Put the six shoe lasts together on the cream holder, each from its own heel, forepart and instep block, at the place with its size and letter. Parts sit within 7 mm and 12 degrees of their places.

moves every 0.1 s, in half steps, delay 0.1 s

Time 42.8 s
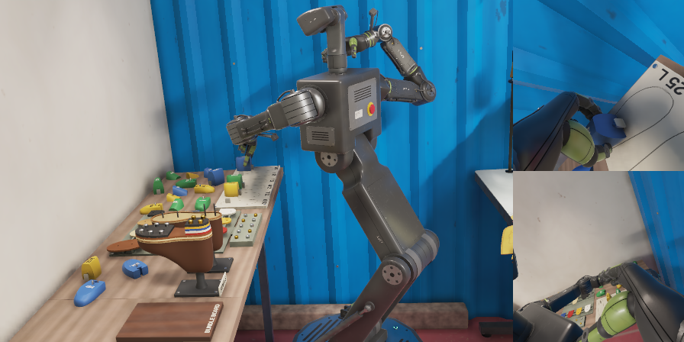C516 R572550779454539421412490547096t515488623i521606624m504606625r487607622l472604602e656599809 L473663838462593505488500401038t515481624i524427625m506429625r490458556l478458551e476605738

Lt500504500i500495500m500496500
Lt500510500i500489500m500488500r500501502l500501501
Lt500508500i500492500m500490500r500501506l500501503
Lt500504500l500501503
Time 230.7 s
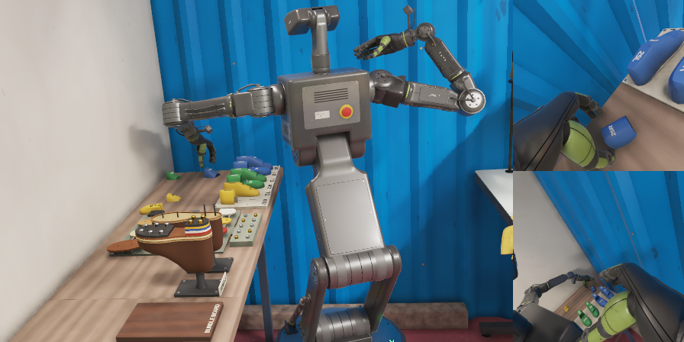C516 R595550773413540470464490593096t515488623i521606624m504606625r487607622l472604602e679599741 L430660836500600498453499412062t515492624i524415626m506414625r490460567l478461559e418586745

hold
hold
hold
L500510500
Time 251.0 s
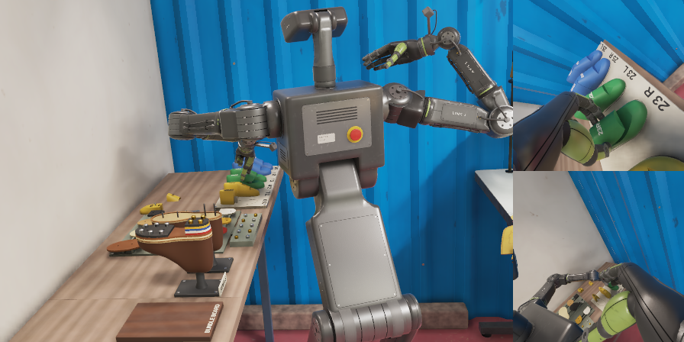C516 R589550691413539470464490593096t515488623i521606624m504606625r487607622l472604602e673599660 L473660774467594503485498401035t514479624i523428625m507430625r490457556l478459551e430588700

L496520498t503484497i499509499m499505499
L496522498i499509498
L496522498
L496520498m500505498
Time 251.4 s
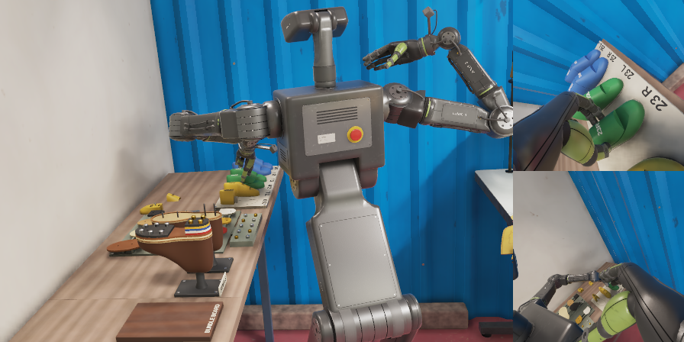C516 R589550691413539470464490593096t515488623i521606624m504606625r487607622l472604602e673599660 L473662774467594503485498401035t513479624i523429625m506430625r490457556l478459551e431590700

L496522498e502504501
L495524497e502504501
L497500501500500500500
hold
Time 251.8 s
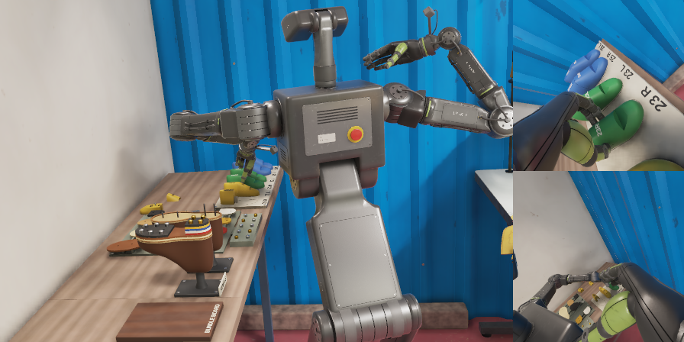C516 R589550691413539470464490593096t515488623i521606624m504606625r487607622l472604602e672599659 L473662774467594503485498401035t513480624i523429625m506431624r490457556l478459551e431589701

hold
Lt502484497m500506499
L498504499
hold
Lt501484497
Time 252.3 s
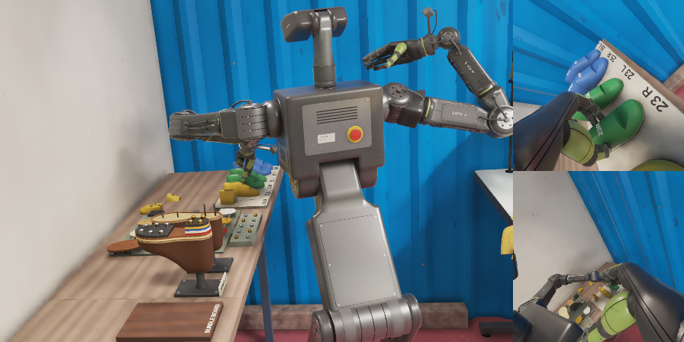C516 R589550691413539470464490593096t515488623i521606624m504606625r487607622l472604602e672599659 L473662775467594503485498401035t514480624i523429625m506431625r490457556l478459551e431589701

L498502499t501492499i500504499m500502499
L498500499t500501500i500499500m500499500
L498498499t500502500i500498500m500498500
Lt500504500i500496500m500496500
Lt501506500i500493500m500491500r500501502l500501501
Lr500503504l500501503
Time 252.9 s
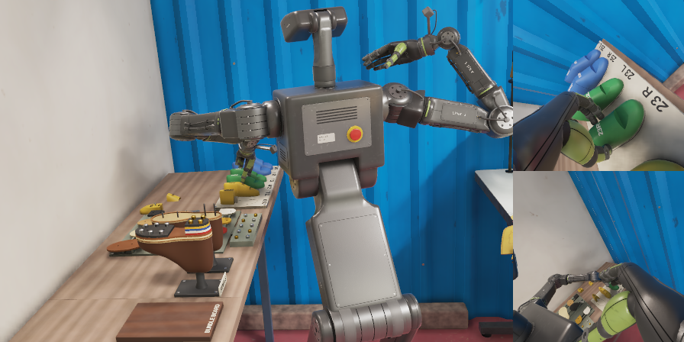C516 R589550692413539470464490593096t515488623i521606624m504606625r487607622l472604602e672599659 L473662775467594503485498401042t514483624i523426625m506427625r490457556l478459551e431589701

Lt501502500r500502506l501503504
Lr500501504l501501505
L495484497t500511500i500488500m500488501
L489464495501498498500t500520500i500479500m500479501r500500502l500500503
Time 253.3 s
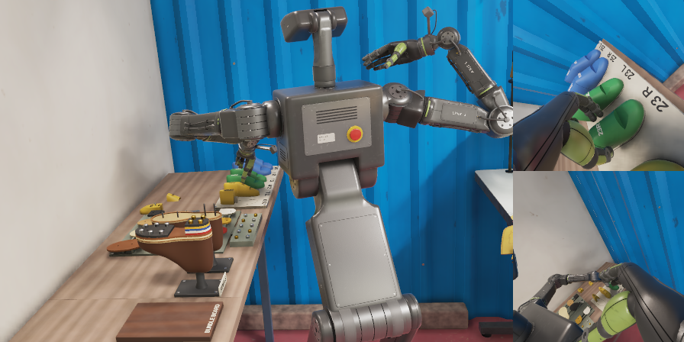C516 R589550692413539470464490593096t515488623i521606624m504606625r487607622l472604602e672599659 L473662775467594503485498401051t515487624i523420625m506420625r490460562l479461556e431589701

L479460489502486496500r500500502
L464472482504474496500r500500502l500500502
L448482478505466494500r500500502
L435490474505464494500r500500502l500500501
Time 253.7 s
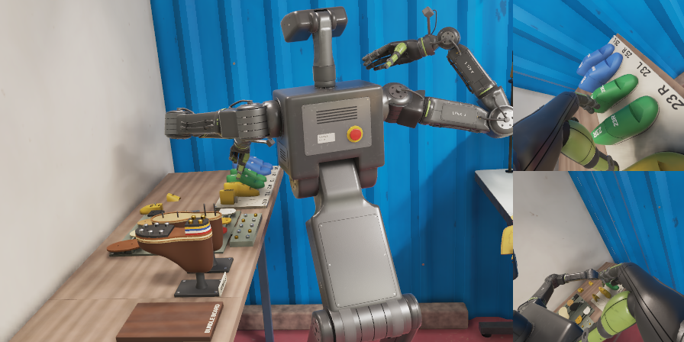C516 R589550692413539470464490593096t515488623i521606624m504606625r487607622l472604602e672599659 L467655772469595501498501400091t515506624i523400625m506400626r490460564l478461559e428587697

L424496468505464494500e472498461
L417500465505464494500e468496452
L417504465505464494500e471502452
L423506466505464494500e477506457
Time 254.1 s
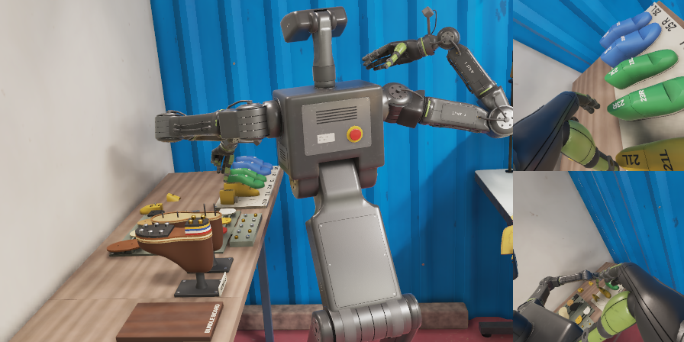C516 R589550691413539470464490593096t515488623i521606624m504606625r487607622l472604602e672599659 L451655765474596497526504403092t515507624i523400625m506400626r490460566l478461559e422587688

L429506468505464494500e480502461
L430504469505464494500e482498464
L430504469505464494500
L429504471505464494500
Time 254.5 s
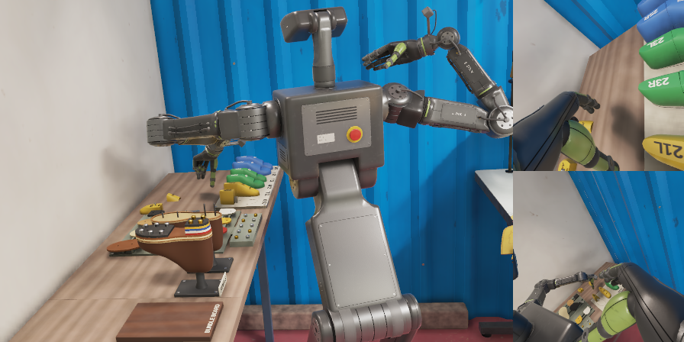C516 R589550691413539470464490593096t515488623i521606624m504606625r487607622l472604602e672599659 L435656758480598495551506414092t515507624i523400625m506400626r490460566l478461559e417587679

L429506471504464493500
L432506470504464493500
L432504470505464494500
L430504469505464494500
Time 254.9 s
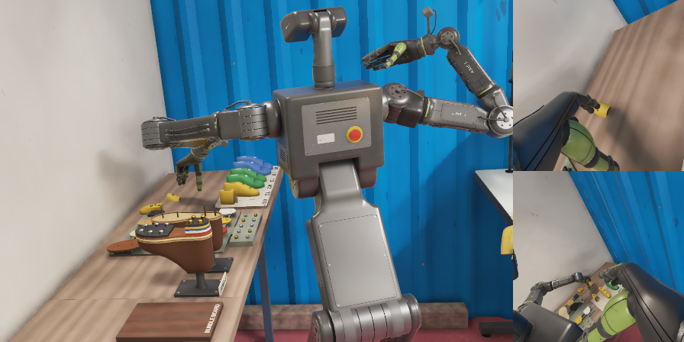C516 R589550691413539470464490593096t515488623i521606624m504606625r487607622l472604602e673599660 L420657752486599494573506432092t515507624i523400625m506400626r490460566l478461559e414588672

L430504469505464494500
L430504469505464494500e494496477
L430506469505464494500e495494479
L432506470505464494500e496496482
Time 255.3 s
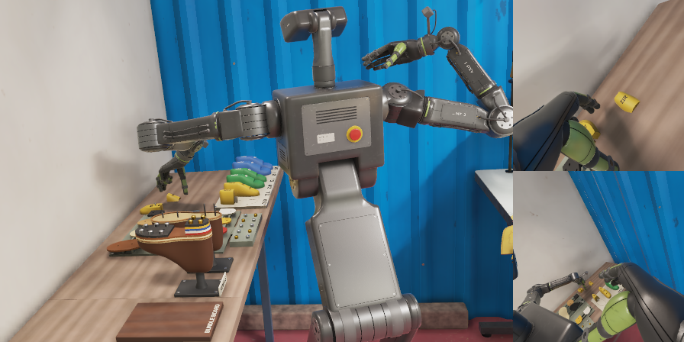C516 R589550691413539470464490593096t515488623i521606624m504606625r487607622l472604602e672599659 L405659746493600495589504455092t515507624i523400625m506400626r490460566l478461559e412588666

L430506469505464494500e496498482
L432504470505464494500e496498485
L437502473504468496500
L449502477504472497500
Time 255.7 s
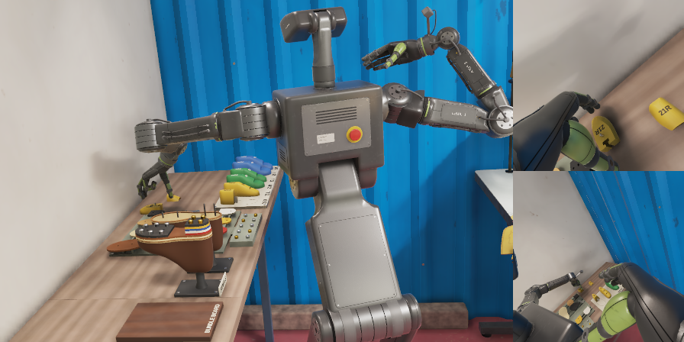C516 R589550691413539470464490593096t515488623i521606624m504606625r487607622l472604602e673599660 L391660739499600498598501480092t515507624i523400625m506400626r490460566l478461559e411587663

L468502484504482497500
L488500494
hold
hold
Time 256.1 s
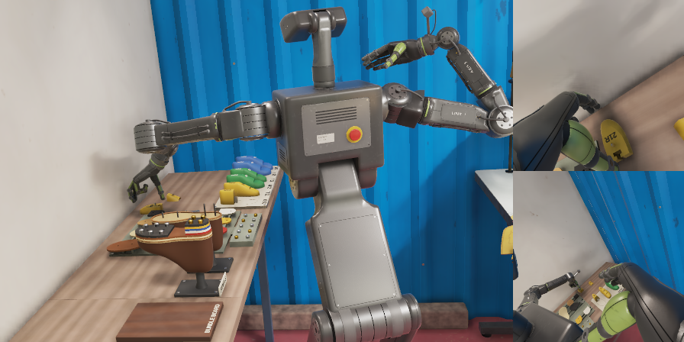C516 R589550691413540470464490593096t515488623i521606624m504606625r487607622l472604602e673599660 L385661736501600500600499491092t515507624i523400625m506400626r490460566l478461559e411587661

hold
hold
L502498501
L504498502
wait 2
L502500501
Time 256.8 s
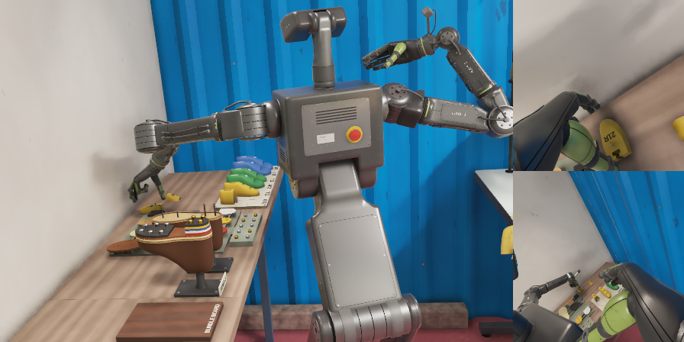C516 R589550691413539470464490593096t515488623i521606624m504606625r487607622l472604602e673599660 L385661737500600500600500491092t515507624i523400625m506400626r490460566l478461559e411587662

L503512499497500501500
L504524497
L503530499
L501532498
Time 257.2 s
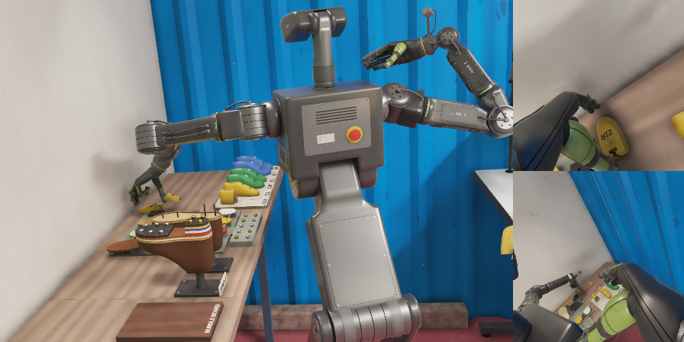C516 R589550691413539470464490593096t515488623i521606624m504606625r487607622l472604602e673599660 L386664737500600499600500491092t515507624i523400625m506400626r490460566l478461559e412588663

L501530498
L503528499
L500516500
hold
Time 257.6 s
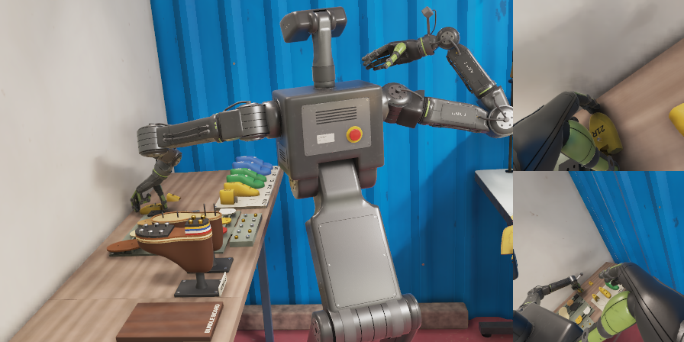C516 R589550691413539470464490593096t515488623i521606624m504606625r487607622l472604602e673599660 L386671737500600498600500491092t515507624i523400625m506400626r490460566l478461559e412591664

hold
L503498499
Lt500494500i500507500m500505500
Lt500488500i500513500m500511500
Lt500489500i500512500m500511500
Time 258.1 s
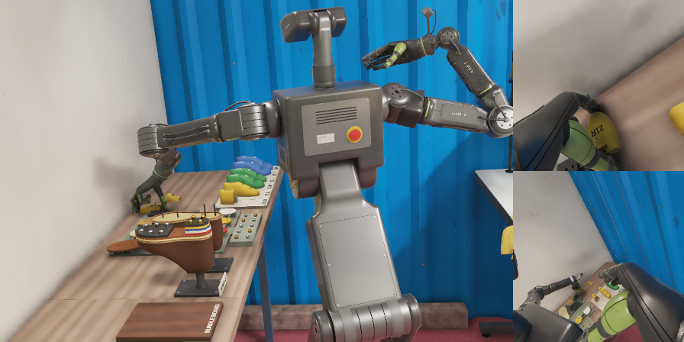C516 R589550691413539470464490593096t515488623i521606624m504606625r487607622l472604602e673599660 L386671737500600499600500491089t515505625i523402625m506401626r490460566l478461559e412591665

Lt500490500i500512500m500511500
Lt500497500i500499500m500500499
Lt501491501i500501500m500502499r500500498l501500498
Lt501484501i499503500m500504499r500500497
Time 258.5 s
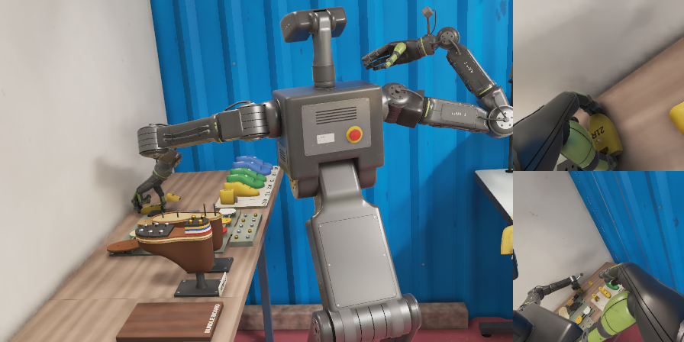C516 R589550691413539470464490593096t515488623i521606624m504606625r487607622l472604602e673599660 L386671736500600499600500491074t515500624i524412625m506408626r490460566l478461559e412591665

Lt500486501i499505501m500507500l501499497
Lt500486500i499508500m500510500r500500497
Lr500500497l501500498
Ll500500498
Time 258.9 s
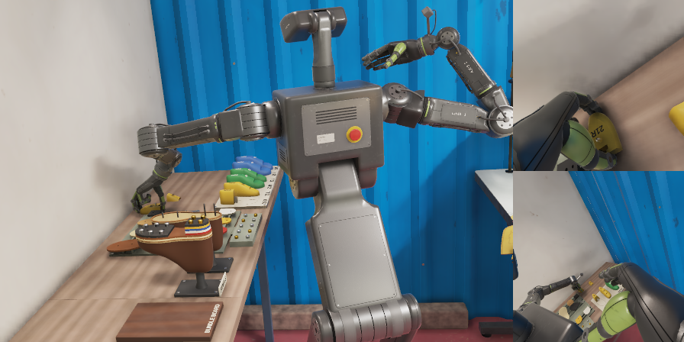C516 R589550691413539470464490593096t515488623i521606624m504606625r487607622l472604602e673599660 L386671736500600499600500491073t515497625i524411626m506407625r490460562l479460556e412591665

Lt500485500r500500497l500500498
hold
L500496500500502500500m501508499r500499497l500499498
L503492499500510500500
L504488500500518500500
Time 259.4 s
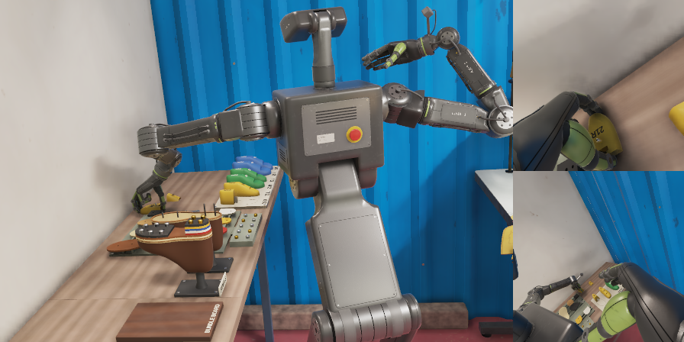C516 R589550691413539470464490593096t515488623i521606624m504606625r487607622l472604602e673599660 L386671736500600498600500490073t515498625i524412625m506408625r490460559l479460553e412591665

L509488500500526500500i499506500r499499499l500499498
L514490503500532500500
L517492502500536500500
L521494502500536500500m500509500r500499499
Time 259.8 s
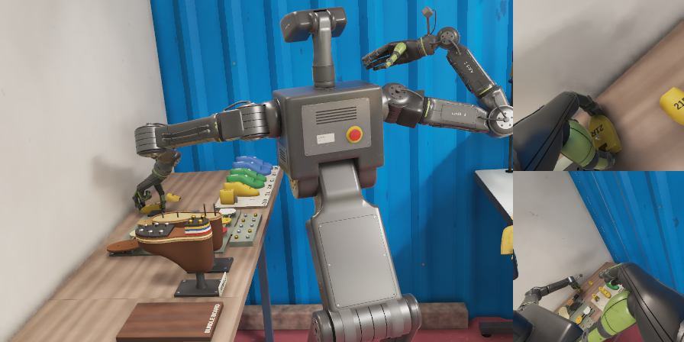C516 R589550691413539470464490593096t515488623i521606624m504606625r487607622l472604602e673599660 L387669737500600498596500472068t515495625i523415625m506408625r490458557l478459551e411590660

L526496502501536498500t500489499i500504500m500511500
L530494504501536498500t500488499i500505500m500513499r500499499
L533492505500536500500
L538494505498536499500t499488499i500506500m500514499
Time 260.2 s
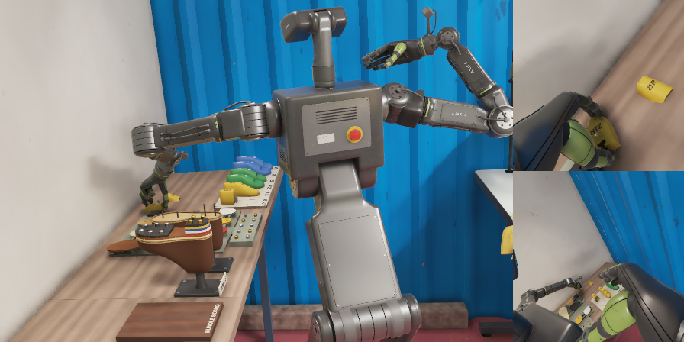C516 R589550691413539470464490593096t515488623i521606624m504606625r487607622l472604602e673599660 L393668737500600499585500447060t515490625i523420625m506410625r490458556l478458551e410588655

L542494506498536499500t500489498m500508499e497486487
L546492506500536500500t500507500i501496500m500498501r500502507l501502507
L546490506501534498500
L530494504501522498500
